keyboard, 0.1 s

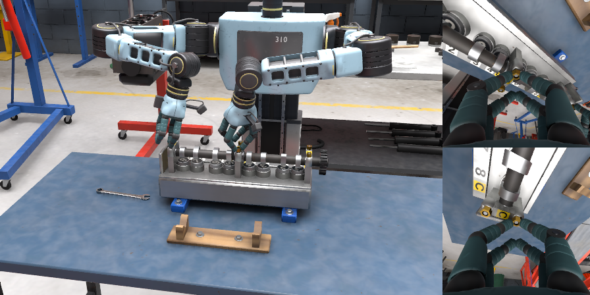R -163 527 1217, -28 96 -5, 20 1 -98, 8, tips 18 -12 130, 19 13 131, -19 6 128, -19 -7 128. L 35 527 1199, -14 96 26, -89 0 -46, 8, tips 19 12 130, 19 -12 131, -19 -7 128, -19 5 128. Base. Camera 1516, 0 41 91, 100 1 0

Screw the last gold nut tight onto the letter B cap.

R> d1 w3 e12 x8 L> d3 e12 x8
